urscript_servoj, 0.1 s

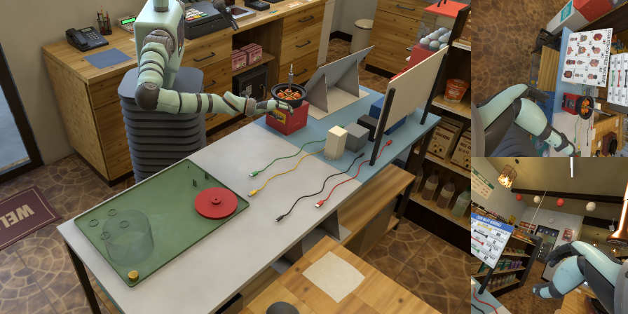R joints -4 85 -10 112 -12 -37 139, 505 -468 301, 77 13 -62, 61 -43 67, 44, tips 13 11 104, 20 67 105, 5 67 106. L joints -38 71 49 137 132 -67 136, 299 300 374, 36 -93 -8, -39 -23 89, 81, tips 13 10 103, 18 -89 104, 3 -90 105. Torso joints 344. Base. Camera 342 -1691 1063, -1 79 -62, 100 2 1
servoj([-0.0614, 1.4807, -0.1809, 1.9561, -0.2080, -0.6446, 2.4287]) # right
rq_move(117) # right
set_thumb([0.013, 0.011, 0.104]) # right
set_index([0.020, 0.067, 0.105]) # right
set_middle([0.005, 0.067, 0.106]) # right
servoj([-0.6609, 1.2390, 0.8619, 2.3990, 2.3076, -1.1770, 2.3702]) # left
rq_move(0) # left
set_thumb([0.013, 0.010, 0.103]) # left
set_index([0.018, -0.089, 0.104]) # left
set_middle([0.003, -0.090, 0.105]) # left
set_torso([0.344])
set_base([0.000, 0.000, 0.0000])

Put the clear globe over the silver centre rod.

servoj([-0.2392, 1.4118, -0.0413, 1.9421, -0.3124, -0.7320, 2.4945]) # right
set_thumb([0.013, 0.012, 0.104]) # right
servoj([-0.6609, 1.2382, 0.8563, 2.3993, 2.3025, -1.1748, 2.3685]) # left
set_middle([0.003, -0.089, 0.105]) # left
set_torso([0.345])
set_base([0.000, 0.000, -0.0003])
